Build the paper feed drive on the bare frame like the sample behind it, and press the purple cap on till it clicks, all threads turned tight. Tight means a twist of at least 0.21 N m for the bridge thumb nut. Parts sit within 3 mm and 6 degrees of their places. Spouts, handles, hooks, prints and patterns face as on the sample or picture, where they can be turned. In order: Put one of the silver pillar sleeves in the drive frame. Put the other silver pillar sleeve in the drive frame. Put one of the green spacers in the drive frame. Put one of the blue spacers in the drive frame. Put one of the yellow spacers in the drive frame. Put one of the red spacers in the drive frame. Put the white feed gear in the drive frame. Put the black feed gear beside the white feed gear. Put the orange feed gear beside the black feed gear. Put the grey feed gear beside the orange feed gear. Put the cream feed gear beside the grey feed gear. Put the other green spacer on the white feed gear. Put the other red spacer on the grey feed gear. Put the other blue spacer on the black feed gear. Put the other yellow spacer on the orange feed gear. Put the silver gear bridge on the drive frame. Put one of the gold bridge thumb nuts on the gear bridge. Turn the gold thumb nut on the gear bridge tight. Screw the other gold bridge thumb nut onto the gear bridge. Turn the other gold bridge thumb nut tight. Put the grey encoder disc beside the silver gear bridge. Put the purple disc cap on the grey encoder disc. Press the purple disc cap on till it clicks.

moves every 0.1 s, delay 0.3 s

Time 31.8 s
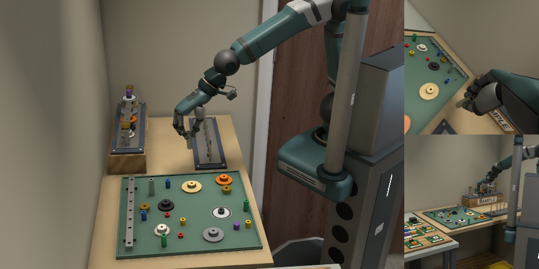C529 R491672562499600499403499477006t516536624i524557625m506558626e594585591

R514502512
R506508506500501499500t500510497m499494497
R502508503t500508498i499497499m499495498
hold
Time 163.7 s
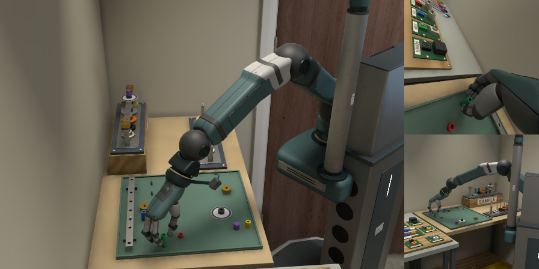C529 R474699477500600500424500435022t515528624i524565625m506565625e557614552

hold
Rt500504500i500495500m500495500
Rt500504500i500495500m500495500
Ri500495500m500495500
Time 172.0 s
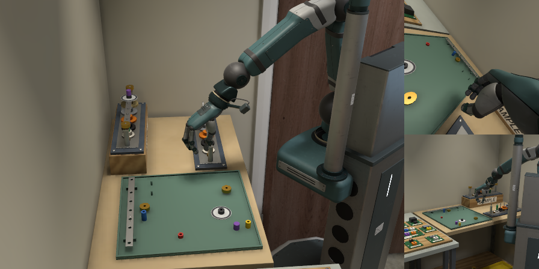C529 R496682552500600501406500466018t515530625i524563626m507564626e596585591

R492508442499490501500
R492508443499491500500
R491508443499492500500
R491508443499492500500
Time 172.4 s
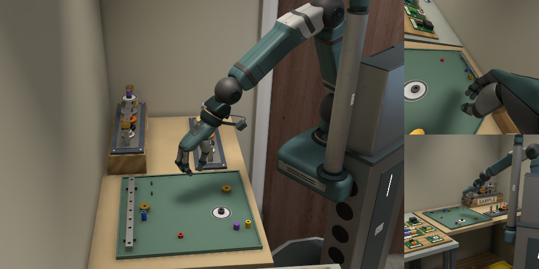C529 R492685528500600500412500452018t515530625i524563626m507564626e584588583

R491508443499492500500
R492509445499493501500
R493513453499494501500
R495517463499496500500
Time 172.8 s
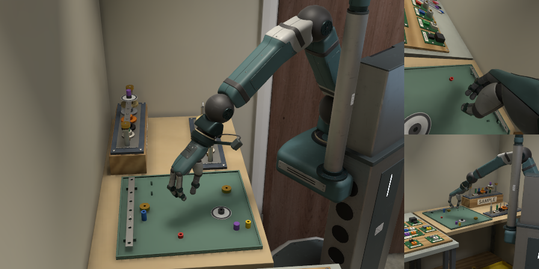C529 R488688505500600501419501441018t515530625i524563626m507564626e574594572

R497519477499498500500
R499517490
R501510498
R501504499
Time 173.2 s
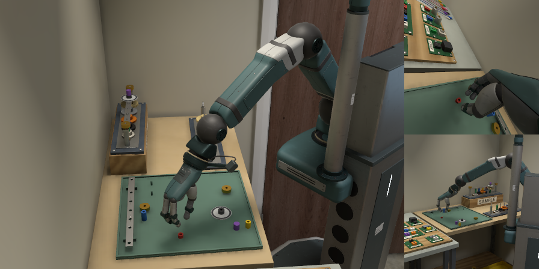C529 R485694487500600500424501435018t515530625i524563626m507564626e566602561

hold
hold
R500505500
R500511500
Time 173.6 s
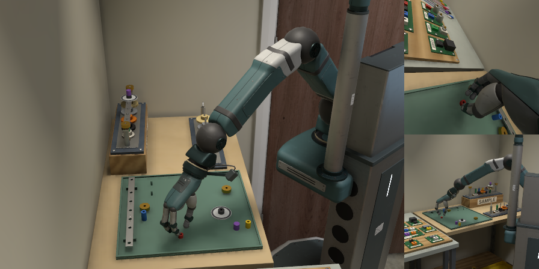C529 R484698485500600500424500435018t515530625i524563626m507564626e564605558

R500513500
R500511500
R500507500
hold
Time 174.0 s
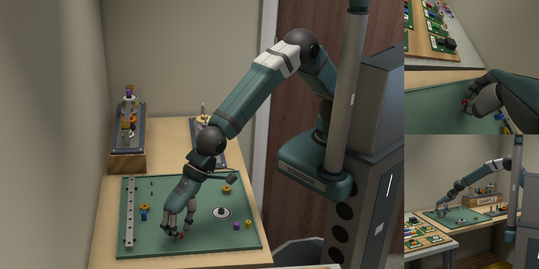C529 R484701485500600500424500435018t515530625i524563626m507564626e563606558

hold
R500501500
R500500500t500506500i500494500m499494500
hold
Ri500494500m500494500
Rt500507499i500494499m500494499
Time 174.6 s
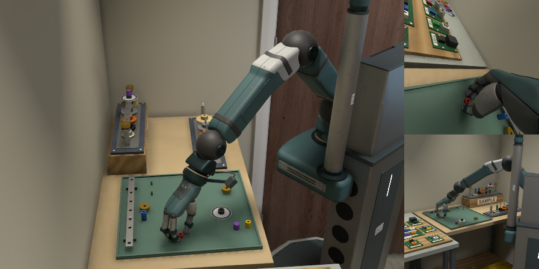C529 R484703485500600500424500435018t515530625i524563626m507564626e562607557

Rt500507500i500494500m500494500
Rt500502499i500494499m500499499
Rt500506498i499499499m500498498
Rt500508497i499499499m500497498
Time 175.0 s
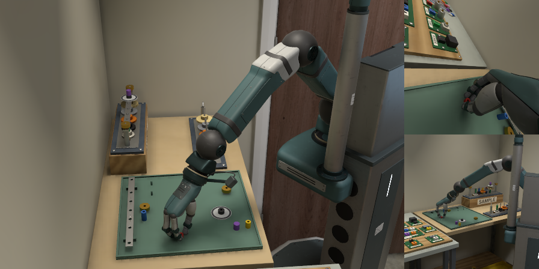C529 R484703485500600500424500435008t515534625i524556626m506557626e562606557

R500499500i499500499
R500495500t501508498i500497499
R500491500m500496498
R500493501
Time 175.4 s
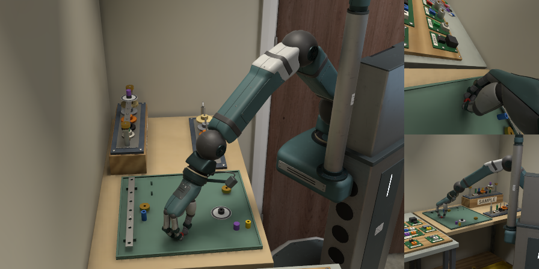C529 R484703485500600500424500435006t515534625i524555626m507557626e562606557

hold
R500500500
hold
R500498500
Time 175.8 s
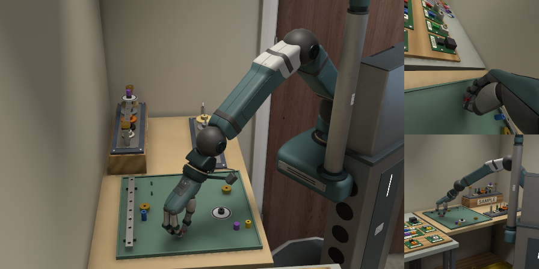C529 R484700485500600500424500435005t515536625i525555626m507556625e563606558

R500492502
R501484507
R503482519500502500500
R504485533500504500500
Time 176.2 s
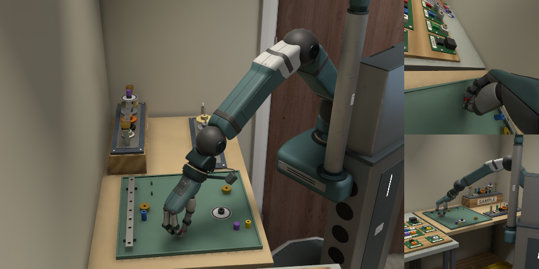C529 R484700485500600500424500435005t515536625i525555626m507556625e563606558

R505488544500506500500
R506491550500507500500
R506493554501507500500
R506493555501508500500t502507498i498496498m499497499
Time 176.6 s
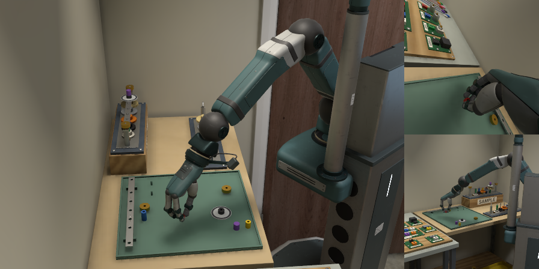C529 R486693495500600500421499438005t515536625i525555626m507556625e567600563

R506493554501509499500
R506493555501509499500
R505493555501509500500
R505493555500510500500
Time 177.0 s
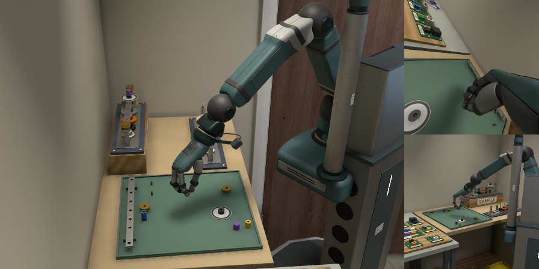C529 R489690517499600499415499448005t515536625i524555625m506556625e575593574

R505493555500511500500
R505493556501511500500
R505492556501511499500
R505493556501512499500
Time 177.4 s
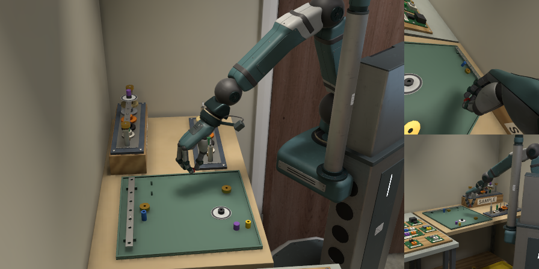C529 R492687540499600499408499460005t515536625i524556625m506556625e584588584

R505493556501512500500
R505493557501513500500
R505492557501513500500
R505493557501514500500
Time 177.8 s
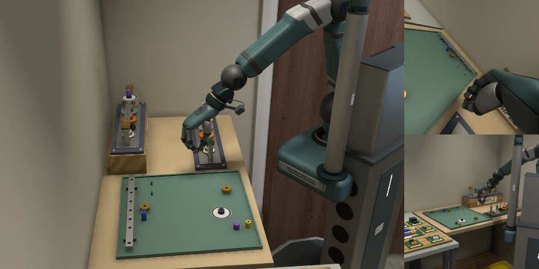C529 R495684562500600499403500476005t515536625i524556625m506556625e594585591

R506493557501514500500
R506493557501514499500
R506492557501514499500
R505493555501514500500
